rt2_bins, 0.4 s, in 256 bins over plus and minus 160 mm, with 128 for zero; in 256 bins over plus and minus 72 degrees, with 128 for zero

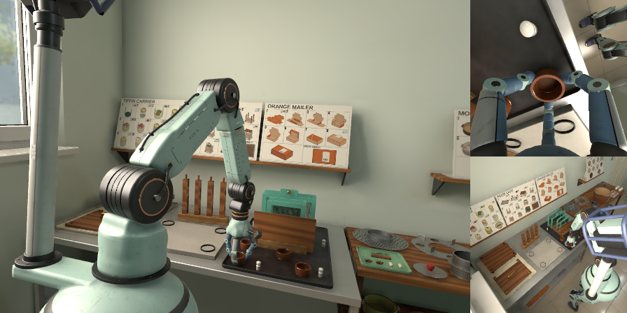R 403 -138 27, 0 0 -100, -50 87 0, 47, tips 0 -33 146, 27 15 146, -27 15 146. Base. Camera -548 -367 533, 96 26 -14, 27 -96 5

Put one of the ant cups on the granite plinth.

0 134 141 157 128 128 129 197 128 128 128 128 128 128 128 128 128 128 128 128
